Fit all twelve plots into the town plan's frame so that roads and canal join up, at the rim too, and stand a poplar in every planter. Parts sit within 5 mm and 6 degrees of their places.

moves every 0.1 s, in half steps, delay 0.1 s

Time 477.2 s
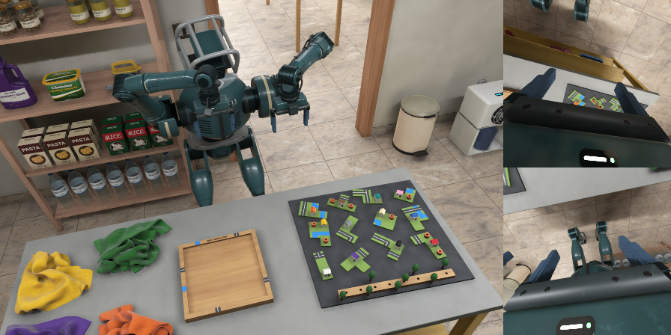C542 R453703510501600500403500477110e382663529 L519716528501600500597499524110e554671594

hold
R500496500 L500496500
R500484500e500484500 L500484500e500484500
R500470500e500468500 L500470500e500468500
R500458500e500458500 L500458500e500458500
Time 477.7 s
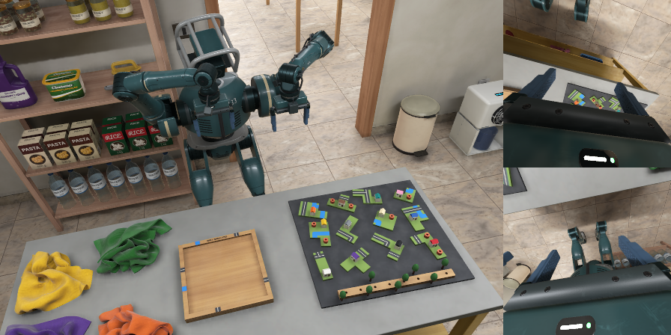C542 R453700510501600500403501476110e382662529 L519713528501600500597499524110e554670594

R500448500e502458501 L500450500e497456500
R500448500e502458501 L500448500e497456500
R500458500e500460500 L500456500e500460500
R500462500e500460500 L500462500e500460500
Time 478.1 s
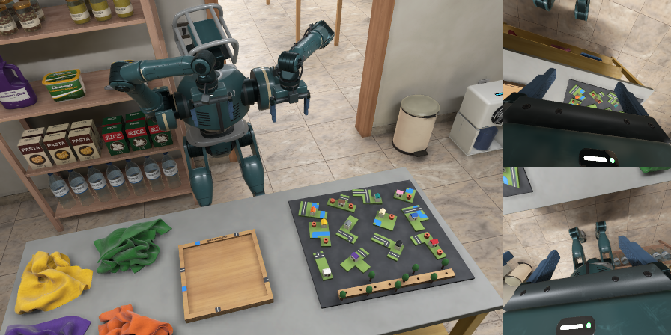C542 R453689510501600500403501477110e382653529 L519703528501600500597499524110e554660594

R500464500e500460500 L500464500e500460500
R500462500e500460500 L500460500e500460500
R500460500e500460500 L500460500e500460500
R500460500e500460500 L500462500e500460500
